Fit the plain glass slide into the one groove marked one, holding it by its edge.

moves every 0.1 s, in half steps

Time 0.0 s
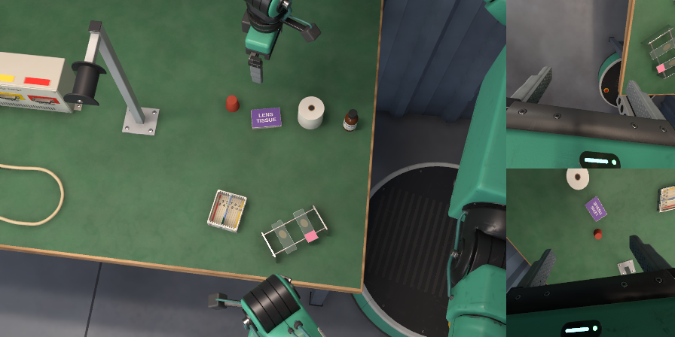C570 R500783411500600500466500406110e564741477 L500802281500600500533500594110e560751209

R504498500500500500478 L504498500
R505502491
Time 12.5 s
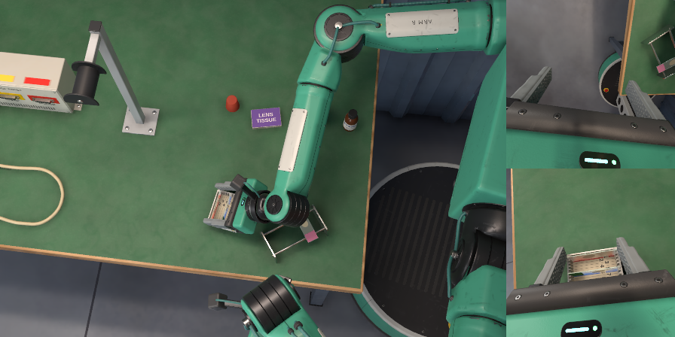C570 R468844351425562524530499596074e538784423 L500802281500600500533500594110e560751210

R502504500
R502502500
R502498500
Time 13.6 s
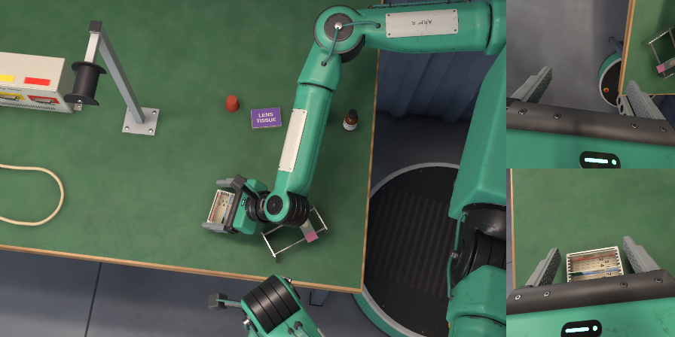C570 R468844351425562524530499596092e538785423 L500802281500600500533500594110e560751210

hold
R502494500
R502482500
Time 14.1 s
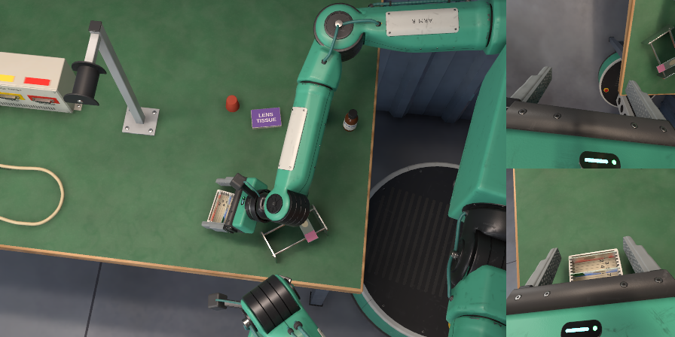C570 R468840351425562524530499596092e538783423 L500802281500600500533500594110e560751210

R519434496
R527424495
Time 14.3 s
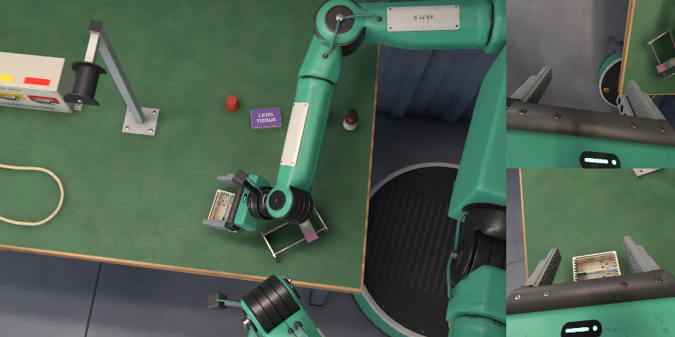C570 R470833350425562524530499596092e538779424 L500802281500600500533500594110e560751210

R533426492
R531436492
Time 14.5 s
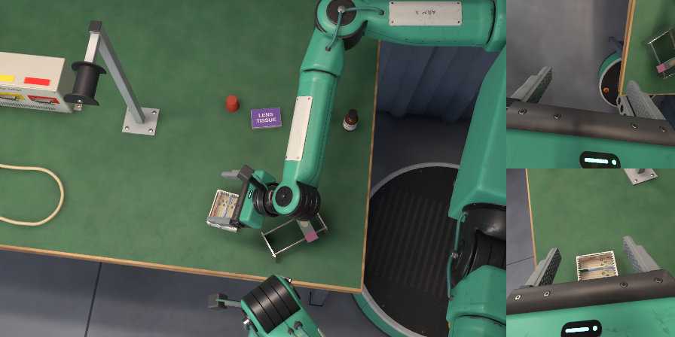C570 R473825349425562523530499596092e538775425 L500802281500600500533500594110e560751210

R525452493
R514476498
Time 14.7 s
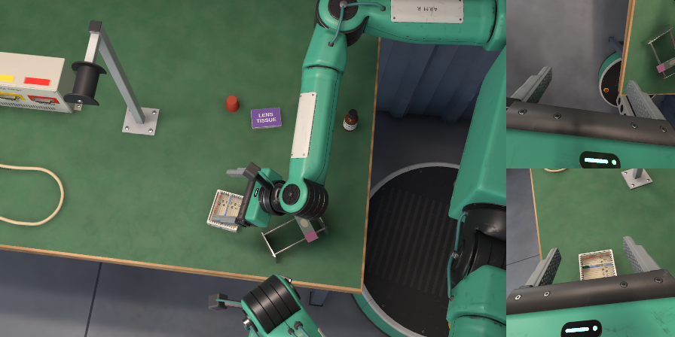C570 R476820348425562523530499596092e538772425 L500802281500600500533500594110e560751210

R504490500
hold
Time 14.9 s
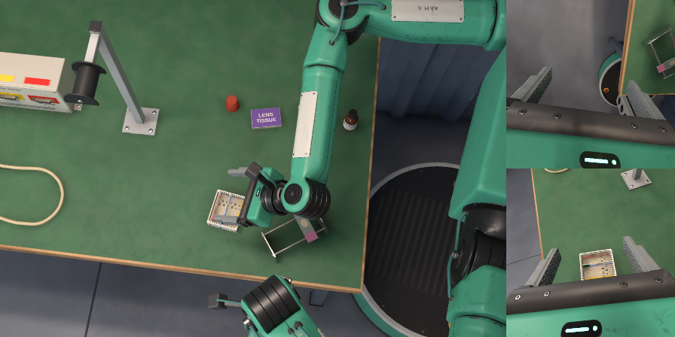C570 R476819348425562524530499596092e538771425 L500802281500600500533500594110e560751210

hold
hold
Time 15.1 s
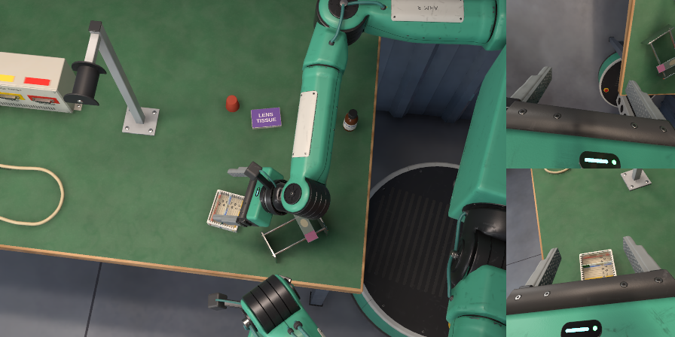C570 R476819348425562524530499596092e538771425 L500802281500600500533500594110e560751210

hold
hold
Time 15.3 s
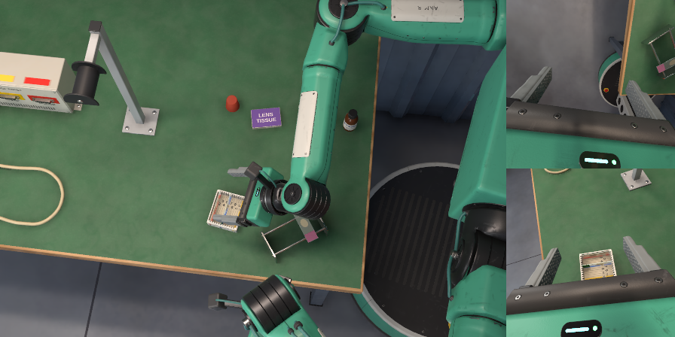C570 R476819348425562524530499596092e538771425 L500802281500600500533500594110e560751210

hold
hold
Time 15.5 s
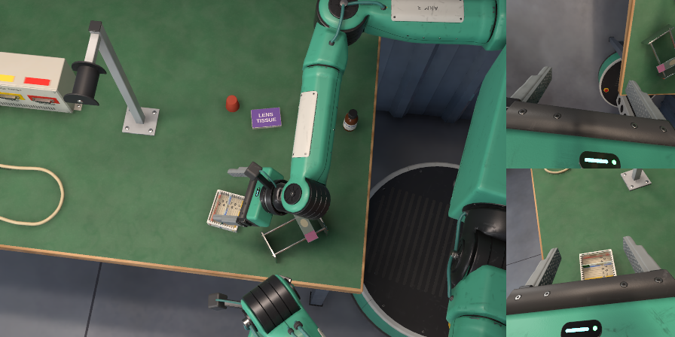C570 R476819348425562524530499596092e538771425 L500802281500600500533500594110e560751210

hold
hold
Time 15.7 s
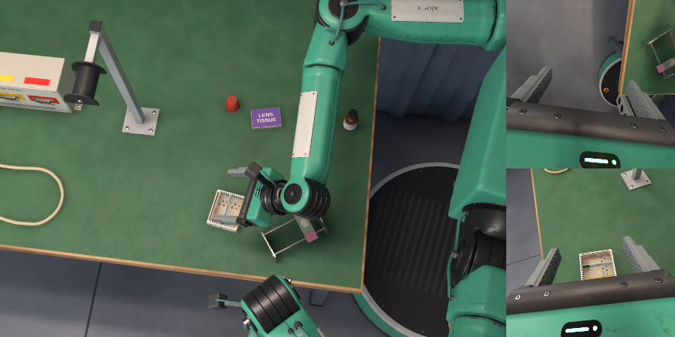C570 R476819348425562524530499596092e538771425 L500802281500600500533500594110e560751210

done
